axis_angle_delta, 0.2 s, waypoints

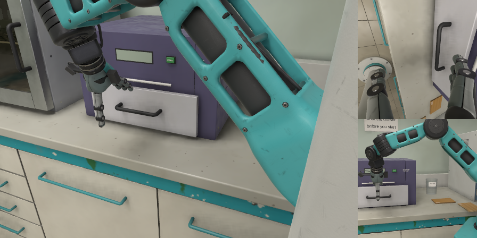R 572 179 147, 30 -30 -90, 65 -63 43, 106, tips 0 -64 122, 19 64 123, 0 64 123, -19 64 123. Camera -105 272 431, 83 -34 -45, -38 -92 -1

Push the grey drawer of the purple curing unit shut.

position: -1.2 1.1 1.6; rotation: -0.07 0.99 -0.13 0.2; thumb: 0.0 0.1 0.0; index: 0.0 -0.1 0.0; middle: 0.0 0.0 0.0; ring: 0.0 -0.1 0.0
